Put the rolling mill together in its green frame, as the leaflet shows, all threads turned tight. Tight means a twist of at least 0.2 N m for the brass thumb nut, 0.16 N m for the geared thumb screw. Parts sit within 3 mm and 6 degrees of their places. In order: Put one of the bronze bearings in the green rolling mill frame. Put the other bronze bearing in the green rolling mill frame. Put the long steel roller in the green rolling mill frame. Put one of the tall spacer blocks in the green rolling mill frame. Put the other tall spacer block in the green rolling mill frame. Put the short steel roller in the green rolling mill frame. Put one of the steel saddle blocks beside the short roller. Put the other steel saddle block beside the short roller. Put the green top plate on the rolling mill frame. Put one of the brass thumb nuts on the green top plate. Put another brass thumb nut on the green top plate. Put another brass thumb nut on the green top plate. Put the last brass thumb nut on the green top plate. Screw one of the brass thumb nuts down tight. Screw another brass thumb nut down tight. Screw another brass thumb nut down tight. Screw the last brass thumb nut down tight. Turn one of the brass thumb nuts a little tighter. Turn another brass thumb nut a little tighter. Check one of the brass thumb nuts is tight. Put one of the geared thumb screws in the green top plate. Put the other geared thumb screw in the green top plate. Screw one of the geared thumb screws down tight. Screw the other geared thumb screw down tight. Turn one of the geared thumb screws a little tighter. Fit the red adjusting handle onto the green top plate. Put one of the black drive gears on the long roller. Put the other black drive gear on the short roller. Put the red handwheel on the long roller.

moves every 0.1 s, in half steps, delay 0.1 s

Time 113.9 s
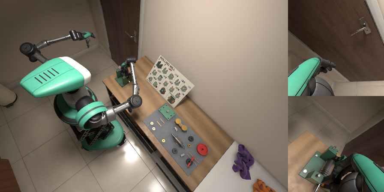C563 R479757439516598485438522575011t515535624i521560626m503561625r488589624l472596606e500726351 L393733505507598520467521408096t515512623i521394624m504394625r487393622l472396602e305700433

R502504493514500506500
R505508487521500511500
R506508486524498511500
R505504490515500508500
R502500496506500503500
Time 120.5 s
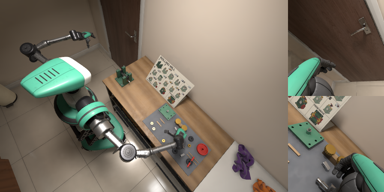C563 R586772304499600501561499579028t515525625i521569626m504568626r488569622l472572609e494714263 L393733505507598520467522408096t515512623i521394624m504394625r487393622l472396602e305700433

hold
hold
B500496500
B500486500
B500476500
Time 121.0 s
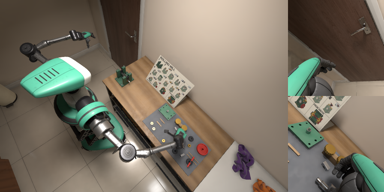C563 R586772304500600500562500579028t515525625i521569626m504568626r488569622l472572609e494714263 L393733505507598520467521408096t515512623i521394624m504394625r487393622l472396602e305700433

B500472500
B500476500
B500487500
hold
hold
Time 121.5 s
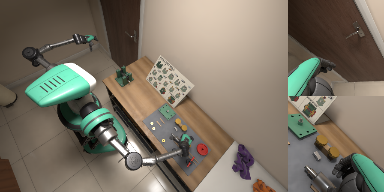C563 R595773293499600501562500579028t515525625i521569626m504568626r488569622l472572609e501714254 L402732494506598521467522408096t515512623i521394624m504394625r487393622l472396602e313700424

hold
hold
hold
hold
hold
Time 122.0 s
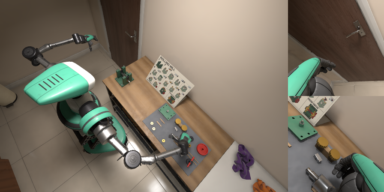C563 R594772295500600501562500579028t515525625i521569626m504568626r488569622l472572609e501714254 L400733496507598520467521408096t515512623i521394624m504394625r487393622l472396602e312700424

hold
hold
hold
R503516497t500496500i500504500m500505500r500504500l500504500
R503530497t500490500i500509500m500510500r500510500l500509500
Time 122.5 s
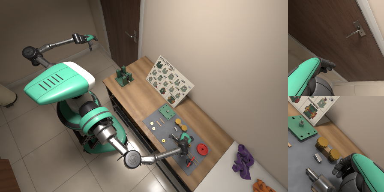C563 R594772295500600500562500579028t515525625i521569626m504568626r488569622l472572609e501714254 L400733496507598520467521408096t515512623i521394624m504394625r487393622l472396602e312700424

R503534500t500486500i500514500m500514500r500512500l500514500
R503526500r500510500
R500516500r500506500
hold
hold
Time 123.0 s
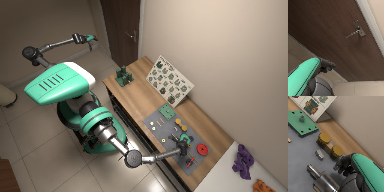C563 R595779295500600501562500579057t515511625i521583626m504583626r488583622l472586609e502717256 L400733496507598520467521408096t515512623i521394624m504394625r487393622l472396602e312700424

hold
R499516499501494501500
R496532498501490501500
R496540498500492500500
R499538499500496500500
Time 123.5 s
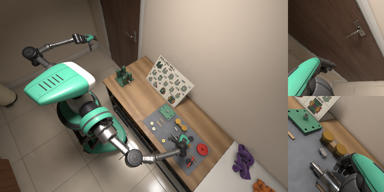C563 R594783294499600501558500581057t515511625i521583626m504583626r488584622l472586609e503719257 L400733496507598520467521408096t515512623i521394624m504394625r487393622l472396602e312700424

R499532499500498500500
R500524500
R500512500
hold
hold
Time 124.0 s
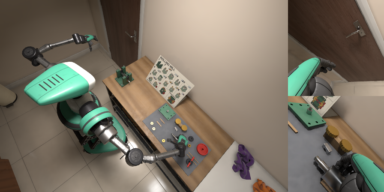C563 R594790294499600501557500582057t515511625i521583626m504583626r488584622l472586609e503722258 L400733496507598520467521408096t515512623i521394624m504394625r487393622l472396602e312700424

hold
Rt500506500i500495500m500495500r500495500l500495500
hold
Ri500495500m500495500r500495500l500495500
Rt500504500i500499500m500494500r500495500l500495500
Rt500504500m500494500r500495500l500495500
Rt500504500m500494500r500495500l500495500
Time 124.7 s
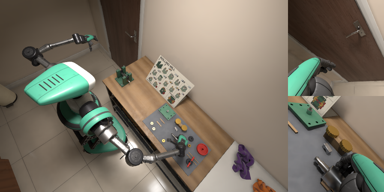C563 R594790294499600501557500582046t515517625i521579626m504577626r488578622l472579609e503722258 L400733496507598520467521408096t515512623i521394624m504394625r487393622l472396602e312700424

Rt500505500m500499500r500495500l500495500
Rt499505500r500495500l500495500
Rt500506499i500496500m500496499l500497500
Rt501517496i500490499m500492498
Rt502528491i499484497m500489496
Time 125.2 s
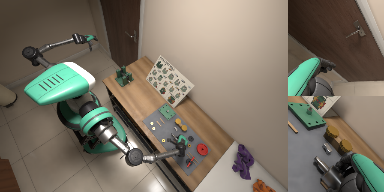C563 R594790294499600501557500582040t515521625i521579626m504574626r488570622l472572609e503722258 L400733496507598520467522408096t515512623i521394624m504394625r487393622l472396602e312700424

Rt502530490i499484497m500489496
Rt502530490i499482496m500487496r500495499l501499500
Rl501498500
Rr500495499
Rr500495499l500499500
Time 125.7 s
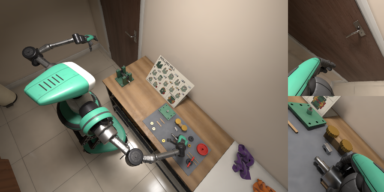C563 R594790294499600501557500582037t516523624i520577625m504573625r488569622l473571609e503722258 L400733496507598520467522408096t515512623i521394624m504394625r487393622l472396602e312700424

hold
R501490499
R501476499
R497454503
R491434511
R478430526
